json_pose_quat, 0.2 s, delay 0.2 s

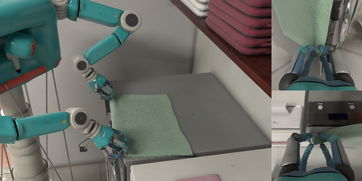R 529 67 879, 49 48 -73, -13 87 48, 33, tips 0 -25 123, 19 0 124, 0 22 124, -23 0 124. L 267 324 880, 42 41 -81, 8 -90 -42, 12, tips 0 14 124, 12 0 125, 0 -12 124, -12 0 124. Camera 1036 -570 1619, -49 70 -52, 82 58 0
{"right": {"position": [0.529, 0.067, 0.879], "rotation": [0.264, 0.003, 0.930, 0.257], "gripper": 0.033, "thumb": [0.000, -0.025, 0.123], "index": [0.019, 0.000, 0.124], "middle": [0.000, 0.022, 0.124], "ring": [-0.023, 0.000, 0.124]}, "left": {"position": [0.267, 0.324, 0.880], "rotation": [0.219, -0.951, 0.006, -0.217], "gripper": 0.012, "thumb": [0.000, 0.014, 0.124], "index": [0.012, 0.000, 0.125], "middle": [0.000, -0.012, 0.124], "ring": [-0.012, 0.000, 0.124]}}

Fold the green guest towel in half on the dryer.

{"right": {"position": [0.530, 0.064, 0.881], "gripper": 0.018, "thumb": [0.000, -0.017, 0.123], "index": [0.010, 0.000, 0.123], "middle": [0.000, 0.013, 0.123], "ring": [-0.014, 0.000, 0.123]}, "left": {"gripper": 0.000, "thumb": [0.000, 0.005, 0.123], "index": [0.001, 0.000, 0.125], "middle": [0.000, -0.005, 0.123], "ring": [-0.008, 0.000, 0.123]}}
